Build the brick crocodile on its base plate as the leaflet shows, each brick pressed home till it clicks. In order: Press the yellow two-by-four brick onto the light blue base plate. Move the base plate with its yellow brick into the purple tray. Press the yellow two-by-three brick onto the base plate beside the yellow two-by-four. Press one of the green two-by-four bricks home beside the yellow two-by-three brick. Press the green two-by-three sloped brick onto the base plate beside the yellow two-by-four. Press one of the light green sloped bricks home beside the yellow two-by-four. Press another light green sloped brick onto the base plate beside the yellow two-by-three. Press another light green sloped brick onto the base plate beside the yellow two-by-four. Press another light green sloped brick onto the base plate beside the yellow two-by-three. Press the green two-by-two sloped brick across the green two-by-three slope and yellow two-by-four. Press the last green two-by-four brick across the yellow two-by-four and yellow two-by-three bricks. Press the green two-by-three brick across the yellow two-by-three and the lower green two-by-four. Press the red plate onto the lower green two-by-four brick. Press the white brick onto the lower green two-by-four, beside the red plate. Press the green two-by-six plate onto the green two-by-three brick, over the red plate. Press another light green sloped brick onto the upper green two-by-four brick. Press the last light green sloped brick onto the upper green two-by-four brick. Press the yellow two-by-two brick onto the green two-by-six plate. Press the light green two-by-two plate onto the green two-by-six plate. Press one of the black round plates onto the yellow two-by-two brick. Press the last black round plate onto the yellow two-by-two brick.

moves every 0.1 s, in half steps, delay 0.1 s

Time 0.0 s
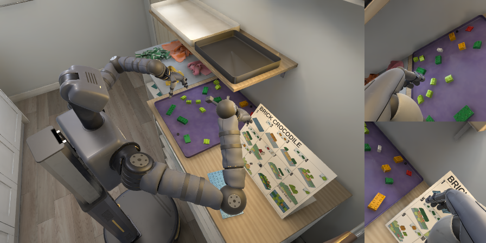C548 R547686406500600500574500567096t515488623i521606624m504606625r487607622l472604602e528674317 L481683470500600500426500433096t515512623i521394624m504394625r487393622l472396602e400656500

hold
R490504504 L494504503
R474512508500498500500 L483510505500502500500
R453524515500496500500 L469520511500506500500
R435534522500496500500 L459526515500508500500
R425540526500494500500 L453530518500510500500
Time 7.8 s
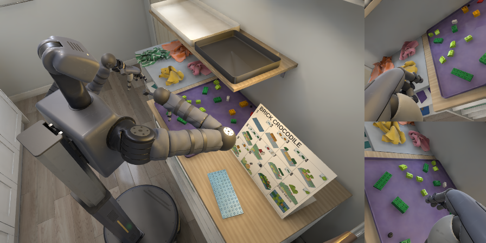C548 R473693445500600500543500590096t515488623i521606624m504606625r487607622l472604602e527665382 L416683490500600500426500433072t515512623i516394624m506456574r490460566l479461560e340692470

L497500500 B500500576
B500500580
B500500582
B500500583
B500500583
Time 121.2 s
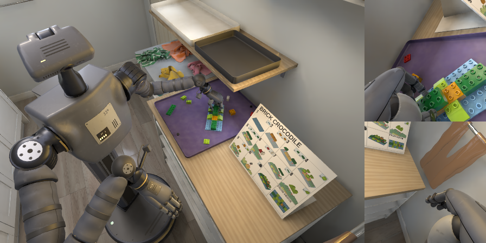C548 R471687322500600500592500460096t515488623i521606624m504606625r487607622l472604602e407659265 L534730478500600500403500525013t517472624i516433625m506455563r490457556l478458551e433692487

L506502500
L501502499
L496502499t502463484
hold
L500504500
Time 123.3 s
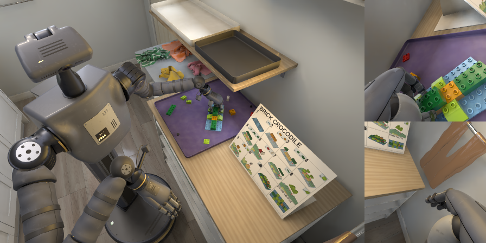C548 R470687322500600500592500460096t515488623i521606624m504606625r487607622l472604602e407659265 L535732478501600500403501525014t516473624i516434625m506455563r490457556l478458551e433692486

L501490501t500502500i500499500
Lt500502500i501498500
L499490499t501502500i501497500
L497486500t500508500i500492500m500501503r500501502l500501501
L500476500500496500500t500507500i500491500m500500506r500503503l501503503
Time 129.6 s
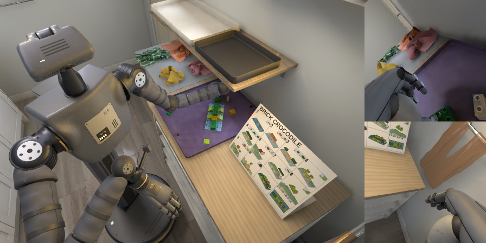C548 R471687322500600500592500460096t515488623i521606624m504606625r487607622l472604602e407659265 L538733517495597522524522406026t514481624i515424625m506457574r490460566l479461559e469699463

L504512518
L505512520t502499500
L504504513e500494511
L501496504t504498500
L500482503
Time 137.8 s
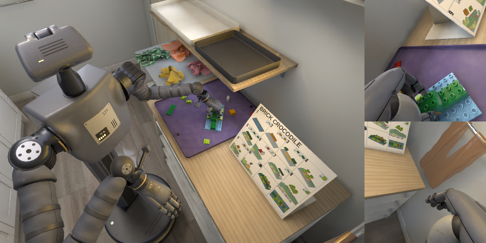C548 R471687322500600500592500460096t515488623i521606624m504606625r487607622l472604602e407659265 L532732464501600500403501523015t515475624i516434625m507455563r490458556l478458551e431695483

Lt500503500i500497500
L499492499t500503500i500497500
L500486497t500508500i500492501m500501505r500500503l501502502
L501470499t500506500i500492500m500502507r500501504l501503503
L501452501t500503500i500496500m500501509r500502507l500501504
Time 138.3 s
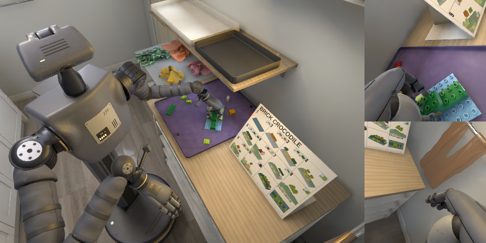C548 R471687322500600500592500460096t515488623i521606624m504606625r487607622l472604602e407659265 L531729464500600500403500523025t515481624i515426625m507456565r490458558l479459552e431694484

L501426501l500501503
L500410500m500499504r500500504
L499420499r500500502l500500502
L499446499r500500502l500500502
L500474500
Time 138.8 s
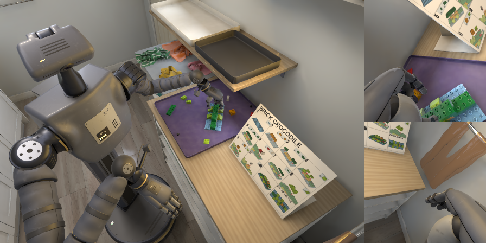C548 R471687322500600500592500460096t515488623i521606624m504606625r487607622l472604602e407659265 L531710464500600501403500523027t515483624i515424625m507456573r490459564l478461556e436689489

Ll501500502
Lm500500501r500500501
L500500500l500500502
Ll500500501
Lt500503501i500496501
Lt500512502i500486502
Lt500522501i500479501
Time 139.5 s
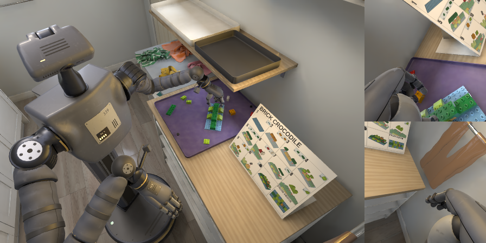C548 R471687322500600500592500460096t515488623i521606624m504606625r487607622l472604602e407659265 L531708464500600500403500523030t515484625i515422626m507456574r490460566l479461559e437689490

Lt500525498i500476498
Lt500518497i500484497
hold
Li500497499
hold
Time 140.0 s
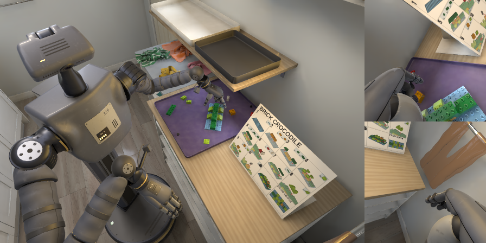C548 R471687322500600500592500460096t515488623i521606624m504606625r487607622l472604602e407659265 L531708464500600500403500523070t515511623i515395624m507456574r490460566l479461559e437689490

hold
R500510500e500510500 L500510500e501512499
R500526500e500526500 L500526500e501528499
R500542500e500540500 L500542500e499540499
R500548500e497544500 L500548500e499544499
R500548500e497546500 L500548500e499544499
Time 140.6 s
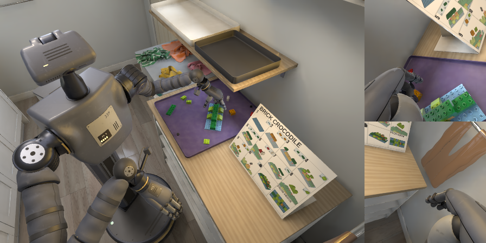C548 R471693322500600500592500460096t515488623i521606624m504606625r487607622l472604602e407666265 L531715465500600500403500523071t515512623i515394624m507456574r490460566l479461559e437696489

R500542500e500542500 L500540500e500542500
R500526500e503532500 L500526500e506534503
hold
R500500500
hold
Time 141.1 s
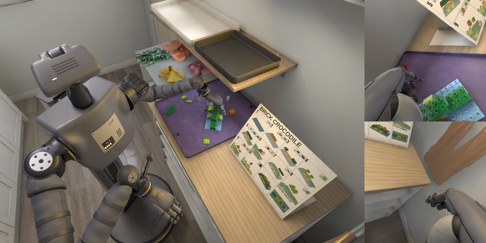C548 R471701322500600500592500460096t515488623i521606624m504606625r487607622l472604602e407672265 L532722465500600500403500523071t515512623i515394624m507456574r490460566l479461559e437703490

hold
hold
L510488516500490500500
L522478534499478501500
L538480556497468500500
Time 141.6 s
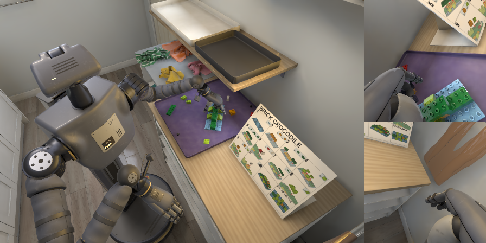C548 R471701322500600500592500460096t515488623i521606624m504606625r487607622l472604602e407672265 L532721466500600500402500520071t515512623i515394624m507456574r490460566l479461559e438703490

L550488574500460500500t500497501i500504501
L560494581501456499500t500489501i500511501
L567498577501456499500i500511501
L576502566500456500500t500488500i500514495
L584500552501456501500t500491496i500513488
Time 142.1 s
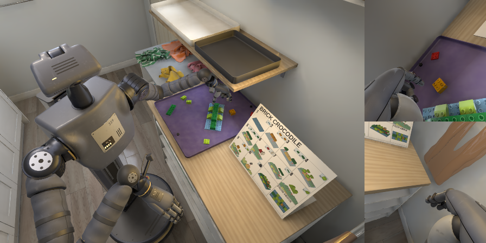C548 R471701322500600500592500460096t515488623i521606624m504606625r487607622l472604602e407672265 L548718486500600499402500481055t515502624i515406625m507456574r490460566l479461559e453700490

L594500528503456500500t500489490i501514483
L599500504501456499500t501488483i501511487
L598500480501456499500t501491486i501503494
L592500463501456499500t500496492i500503499
L588504450501454499500t500496497i500501500
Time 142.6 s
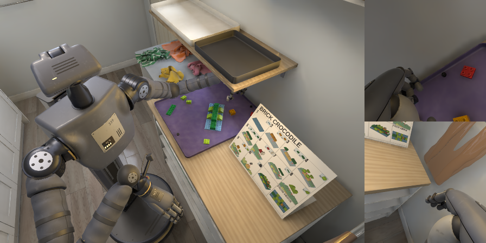C548 R471701322500600500592500460096t515488623i521606624m504606625r487607622l472604602e407672265 L570718490499600499415498447030t516486610i516424608m507456574r490460566l479461559e474695485

L584514443501454499500t500498500i501503499
L574534444501456499500t500492499i501508498m500500497r500500498l500500498
L558554451503458500500t500498499i500502499m499500500r499500500l501500500
L534556466503468500500i499498501r500500501l500500501
L516546482503478497500r500500501l500500501
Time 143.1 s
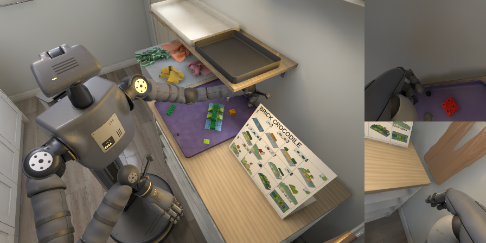C548 R471701322500600500592500460096t515488623i521606624m504606625r487607622l472604602e407672265 L592727476499600499447499415021t516479606i517429606m506456573r490460565l479461559e499689461

L503526494500488497500
L500510497i500499500
hold
hold
L499520501t501498500i501503500
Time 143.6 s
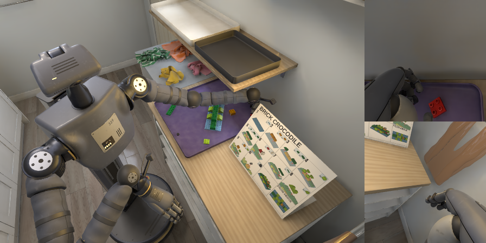C548 R471701322500600500592500460096t515488623i521606624m504606625r487607622l472604602e407672265 L593731475500600499453499412025t516481606i516425608m506456574r490460566l478461559e500689458

L499540501t501496500i501505499m501500499r500500499
L499550501t500498500i500502500m501500500r500500499
L500548500t500496499i500505498m500500499l500500499
L499534499t500501500i500499500m500500501r500500501l501500500
L500518500t500498500i501505499m500500499r500500499l501500499
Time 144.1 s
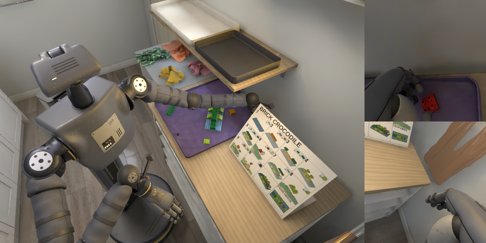C548 R471701322500600500592500460096t515488623i521606624m504606625r487607622l472604602e407672265 L593742475500600499453499412019t516477606i517430607m506456574r490460565l478461559e500691456

L499510501i500502501m500500501r500500501l500500501
L500506500t501496500i500504501
L500504500t501498500i500499501l500500501
Lt501493498i501507497m500500498r500500499l500500499
Lt501485495i503515493m500500497r500500497l501500497
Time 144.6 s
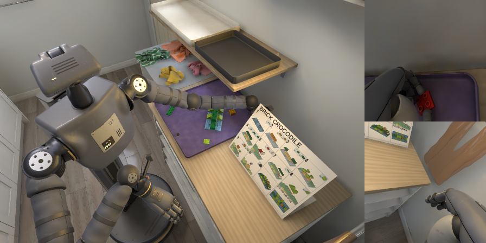C548 R471701322500600500592500460096t515488623i521606624m504606625r487607622l472604602e407672265 L593744475500600499453499412016t517475606i517432607m506456574r490460566l479461560e500691456

Lt502479491i504520489m500500497
Li504520490m500500497r500500497l501499497
Lt502478491i504521489m500500497r500500497l501499497
L500500500m500500497r500500497
L500480500t502478490m500500497r500500497l500500498
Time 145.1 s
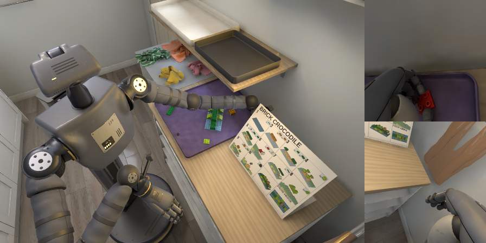C548 R471701322500600500592500460096t515488623i521606624m504606625r487607622l472604602e407672265 L593744475500600499453499412015t517475607i517433607m506456569r490460561l479460555e500691456

L497458503500502500500
L484434510500514500500m500500497r500499497l500500498
L467428518500526500500
L443446531500536500500m500500497r500499498l500499498e433516591
L423470539500542500500
